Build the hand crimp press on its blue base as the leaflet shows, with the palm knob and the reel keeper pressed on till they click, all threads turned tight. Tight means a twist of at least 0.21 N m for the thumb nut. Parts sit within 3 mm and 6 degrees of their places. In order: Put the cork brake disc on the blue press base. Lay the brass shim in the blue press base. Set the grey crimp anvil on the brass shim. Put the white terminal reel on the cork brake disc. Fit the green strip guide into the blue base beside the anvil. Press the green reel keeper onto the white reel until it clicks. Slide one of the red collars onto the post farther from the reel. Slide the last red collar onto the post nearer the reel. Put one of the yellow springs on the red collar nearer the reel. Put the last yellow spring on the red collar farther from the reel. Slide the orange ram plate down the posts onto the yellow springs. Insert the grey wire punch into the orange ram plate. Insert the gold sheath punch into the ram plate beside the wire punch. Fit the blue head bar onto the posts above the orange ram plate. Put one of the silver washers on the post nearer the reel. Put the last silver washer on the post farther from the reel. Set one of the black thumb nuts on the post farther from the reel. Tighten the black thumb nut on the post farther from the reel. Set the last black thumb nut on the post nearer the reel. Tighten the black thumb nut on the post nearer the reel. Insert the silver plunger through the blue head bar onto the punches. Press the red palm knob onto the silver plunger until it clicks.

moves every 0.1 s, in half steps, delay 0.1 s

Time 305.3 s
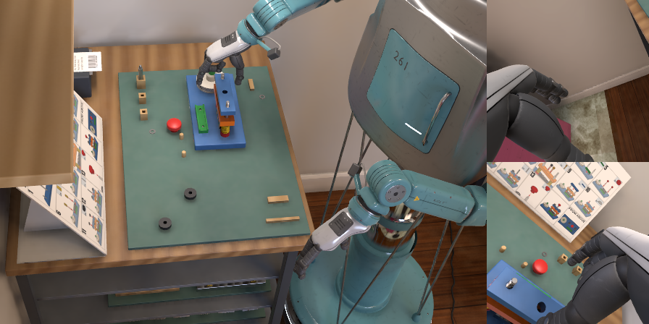C549 R505791561497600499400497492050t515504624i516595626m506543575e582752618 L563799442500600500583500555097t515512623i521394624m504394625e653773461

R395508479500534497500t501510485i500490489
R393508481500534497500t501510488i501489483
R395510482501536498500t501513493i501490488
R402524483500534500500i501490493
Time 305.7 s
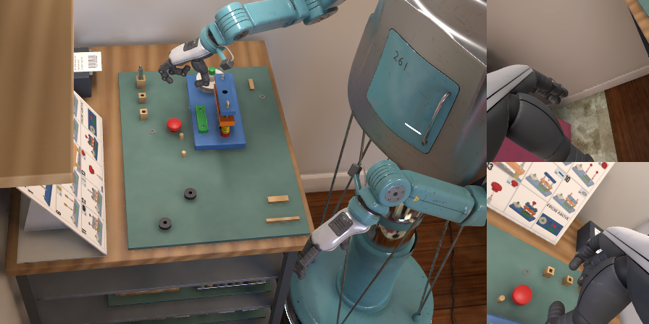C549 R484793557500600500401500517030t516516608i516579612m506543575e564760603 L563799442500600500583500555097t515512623i521394624m504394625e653773461

R416546484500528500500t500505499i501490498e443502431
R441572489500520500500i500494500
R471592494t500499500i500495500
R493604499i500498500
